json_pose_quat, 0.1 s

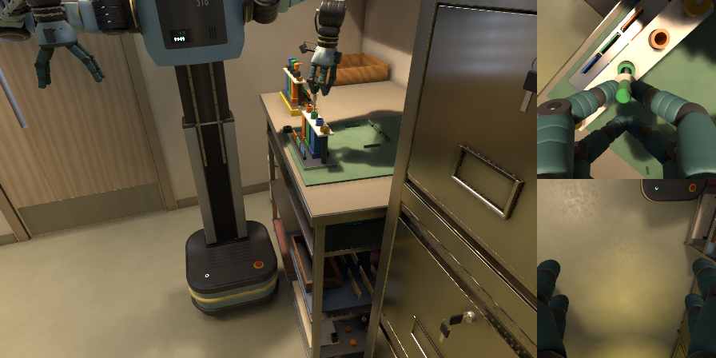R 303 -329 1209, 0 0 -100, 0 100 0, 112, tips 19 -66 131, 19 66 131, -19 66 131, -19 -66 131. L 268 359 1085, -7 -10 -99, -65 76 -3, 6, tips 18 9 130, 19 -13 131, -19 -5 130, -19 5 130. Base. Camera 1253 -18 1402, -84 16 -52, 22 97 -6
{"right": {"position": [0.303, -0.329, 1.209], "rotation": [0.001, 0.000, -1.000, 0.000], "gripper": 0.112, "thumb": [0.019, -0.066, 0.131], "index": [0.019, 0.066, 0.131], "middle": [-0.019, 0.066, 0.131], "ring": [-0.019, -0.066, 0.131]}, "left": {"position": [0.268, 0.359, 1.085], "rotation": [0.053, 0.347, -0.936, 0.035], "gripper": 0.006, "thumb": [0.018, 0.009, 0.130], "index": [0.019, -0.013, 0.131], "middle": [-0.019, -0.005, 0.130], "ring": [-0.019, 0.005, 0.130]}, "base": [0.000, 0.000, 0.000]}

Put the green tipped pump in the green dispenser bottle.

{"left": {"position": [0.268, 0.359, 1.047], "rotation": [0.052, 0.347, -0.936, 0.035], "gripper": 0.000, "thumb": [0.018, -0.004, 0.124], "index": [0.019, 0.010, 0.120], "middle": [-0.019, 0.014, 0.119], "ring": [-0.019, -0.013, 0.119]}}
